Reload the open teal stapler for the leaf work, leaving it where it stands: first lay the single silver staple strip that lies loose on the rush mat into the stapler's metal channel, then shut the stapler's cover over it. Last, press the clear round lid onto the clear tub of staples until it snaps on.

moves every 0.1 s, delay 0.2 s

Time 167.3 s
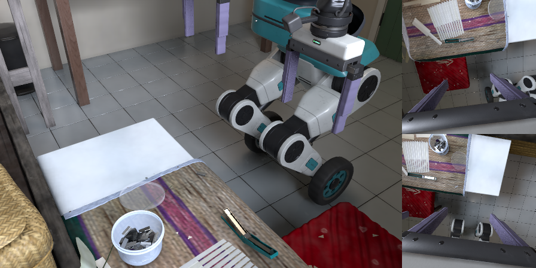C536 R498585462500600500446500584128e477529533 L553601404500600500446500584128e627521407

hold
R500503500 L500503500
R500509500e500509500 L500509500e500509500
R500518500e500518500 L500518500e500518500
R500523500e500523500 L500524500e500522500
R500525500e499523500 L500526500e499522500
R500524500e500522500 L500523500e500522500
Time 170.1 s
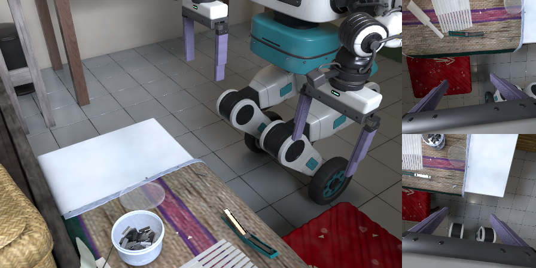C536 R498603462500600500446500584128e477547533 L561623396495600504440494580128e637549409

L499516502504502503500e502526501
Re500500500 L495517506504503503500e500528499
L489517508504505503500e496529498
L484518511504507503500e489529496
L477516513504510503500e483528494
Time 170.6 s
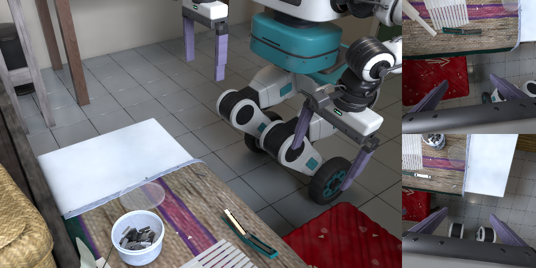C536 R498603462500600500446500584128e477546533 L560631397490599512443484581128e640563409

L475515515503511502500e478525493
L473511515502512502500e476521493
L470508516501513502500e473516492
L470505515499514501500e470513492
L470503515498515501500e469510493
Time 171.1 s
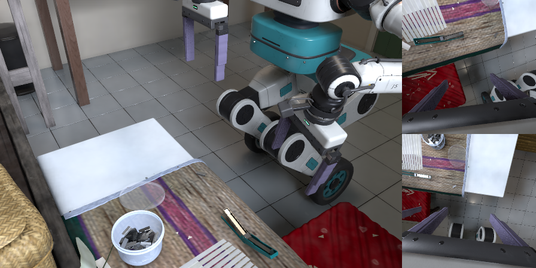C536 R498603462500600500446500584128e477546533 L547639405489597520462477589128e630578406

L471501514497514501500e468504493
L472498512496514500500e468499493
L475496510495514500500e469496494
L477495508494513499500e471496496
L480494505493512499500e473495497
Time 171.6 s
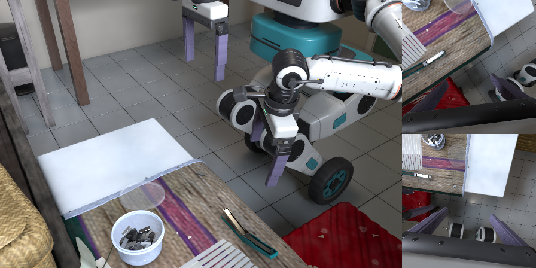C536 R498603462500600500446500584128e477547533 L530639414495598517491483598128e608581402

L482493504494511499500e476491497
L485493502494509499500e479491498
L487493501494508499500e482491499
L490494501495507499500e486491499
L492495500496505499500e489491499
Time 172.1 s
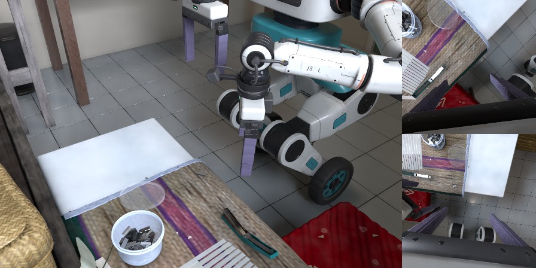C536 R498603462500600500446500584128e477547533 L521636416499600506509494599128e597578401

L494496500497503500500
L497497500498502500500
L499500500
hold
hold
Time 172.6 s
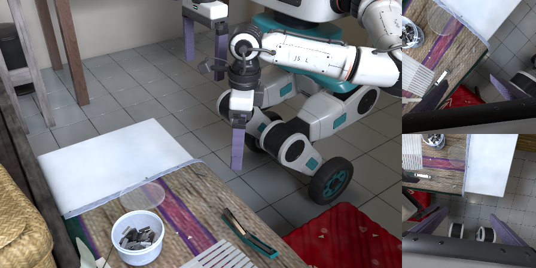C536 R498603462500600500446500584128e477546533 L518634416500600500516500599128e591574401

hold
R494500514 L489507506500503500460
R487499528 L478515513500505500460
R484499533 L474518515500506500460
R485498533 L474517514500506501500
R485499533 L473517514500506501500
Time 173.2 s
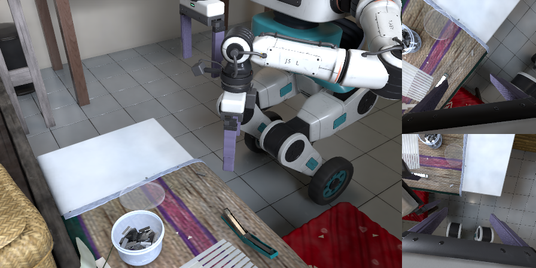C536 R495603468500600500446500584128e473547539 L513637419500600500520500598128e586576403

R485499533 L474518514500506500460
R485499533 L477520513500505500460
R486498532 L480523511499505501460
R488499527 L488524507499503501474
R491499520 L495524503
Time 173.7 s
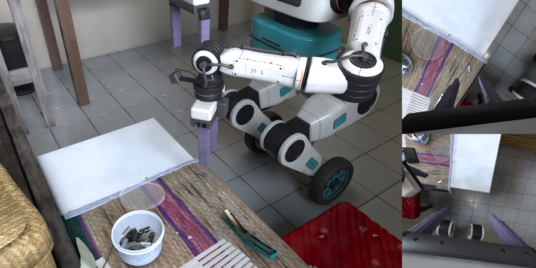C536 R488602486500600499446500584128e464548557 L500648427501600501531499595049e572582408

R496500510 L499520500e500505502
R499500503 L499513500
L499508500
L500505500
hold
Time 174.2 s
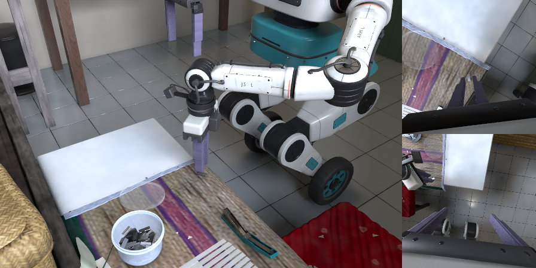C536 R484601495500600500446500584128e462549566 L496659429500600500534500594023e569585411

L500500500
hold
hold
L501506499
L501511499500501500500
L501511499
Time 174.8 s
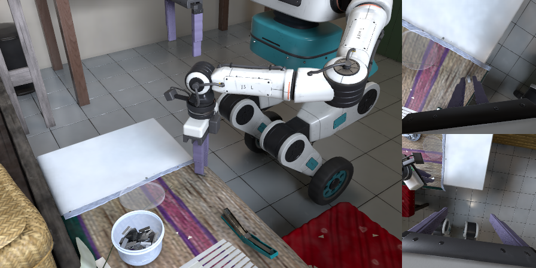C536 R484601495500600500446500584128e462549566 L496660429500600500534500594023e569586412

L500507500
hold
hold
L500500500500500500485
hold
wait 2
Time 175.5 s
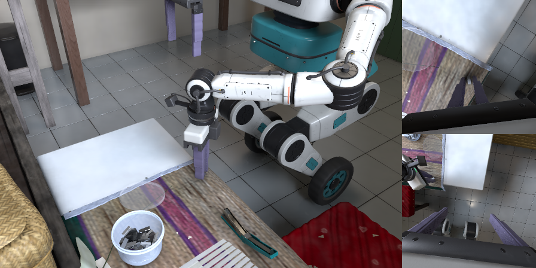C536 R484601495500600500446500584128e462549566 L496664429500600500534500594023e569588412

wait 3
L500500500500500500497
hold
hold
L500479499
L501461496500501500500
L507466485501506501500
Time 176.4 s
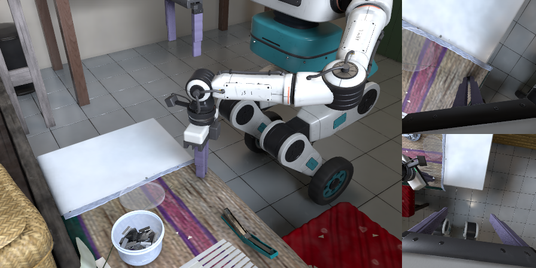C536 R484601495500600500446500584128e462549566 L496664429500600500534500594008e569588412

L513482474502512502500
L516492465503515503500
L517498461503516503500
L518501460503516503500
L518500460503517504500e523494493
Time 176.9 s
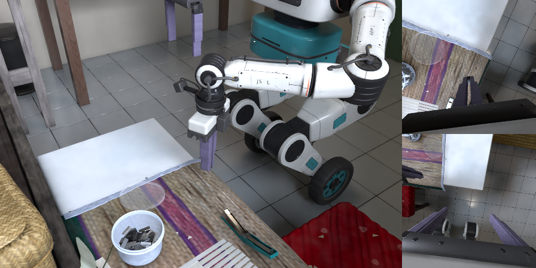C536 R484601495500600500446500584128e462549566 L501651418497600503549499587008e577582406

L517500460502517504500e520493494
L518501460502517504500
L518501461502517503500
L517502464502516503500
L511508476501511502500
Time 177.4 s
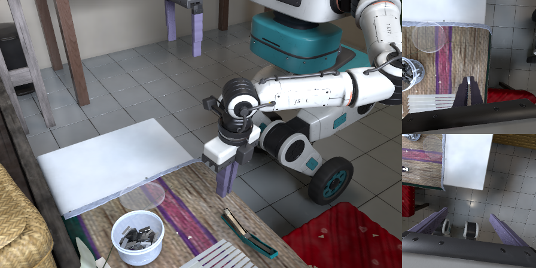C536 R484602495500600500446500584128e462549566 L510651396492599510574499567008e589579403

L505514489500505501500
L500514498
L499511500
L499507501
L499504501
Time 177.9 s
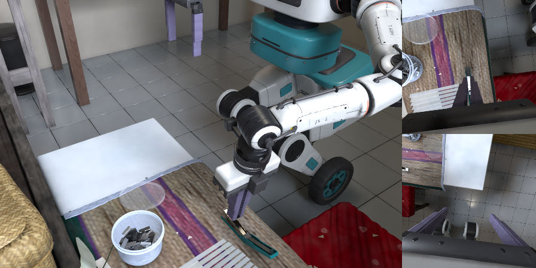C536 R484601495500600500446500584128e462549566 L515656385491599514584500554008e590581403

hold
L500501500
hold
hold
L500501501
L500502501
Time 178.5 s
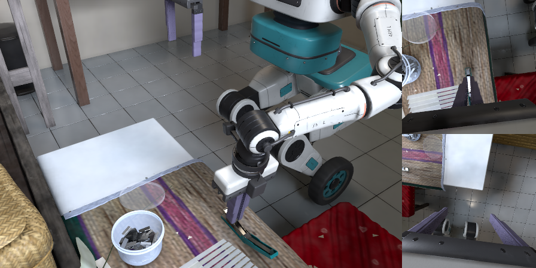C536 R484601495500600500446500584128e462549566 L514658385491599514584500554008e590582403

L500503501
L499503501
hold
L500501500
hold
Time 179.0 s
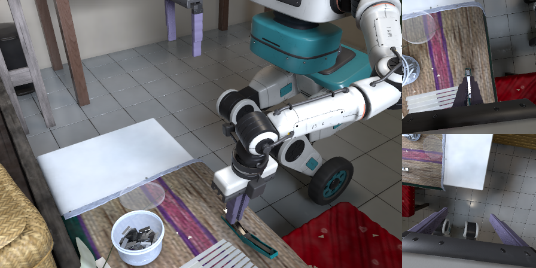C536 R484601495500600500446500584128e462549566 L514659385491599514584500554008e589582403

hold
L500500500500500500514
hold
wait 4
L503492496501500500514
L507477490
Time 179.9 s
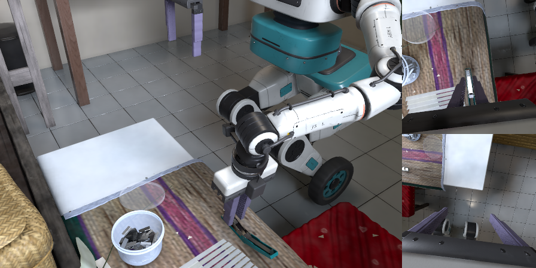C536 R484601495500600500446500584128e462549566 L514659385491599513584500554022e589582403

L513475481500500501500
L520487471
L524498466501500500500
L524500464501500501500e499494498
L522505468501500501500
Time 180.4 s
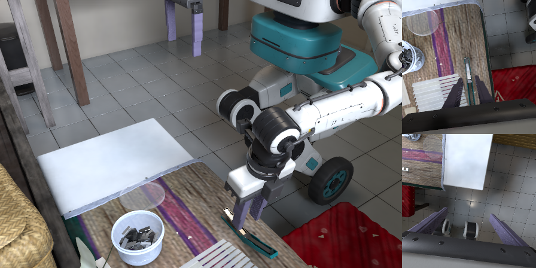C536 R484601495500600500446500584128e462549566 L521651375491599514584500554036e593579402

L518513474
L511519484
L503515494
L499509500
hold
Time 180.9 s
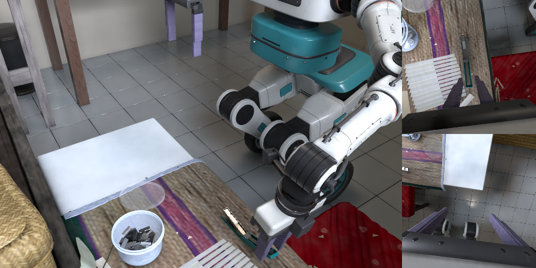C536 R484602495500600500446500584128e462549566 L530657361490598516584500554036e590579402

L500501500500500500500
hold
L500500500500500500479
hold
hold
hold
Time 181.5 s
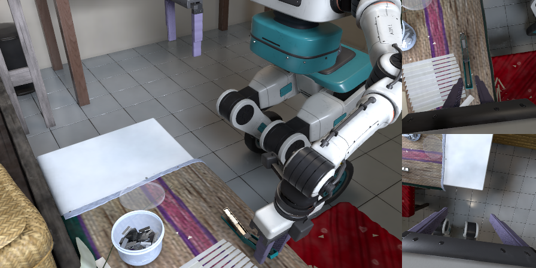C536 R484601495500600500446500584128e462549566 L530659361490598516584500554036e589580403

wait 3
L500500500500500500494
hold
hold
L499494501491500493500
L498488503481500487500
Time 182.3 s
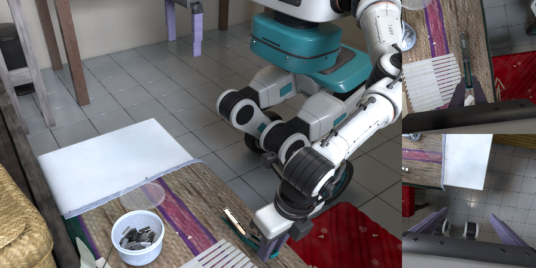C536 R484601495500600500446500584128e462549566 L530659361490598516584500554020e589580403

L497487505477500484500
L497488506479500484500
L496489507479500484500
L496490508478500485500
L495491509478500484500e470499506
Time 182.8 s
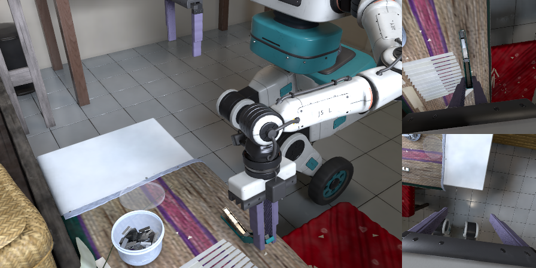C536 R484602495500600500446500584128e462549566 L528652364513597479584500554020e590576402

L494492509479500484500
L493493510479500484500
L493494511478500484500
L492496512478500485500
L492498513479500485500
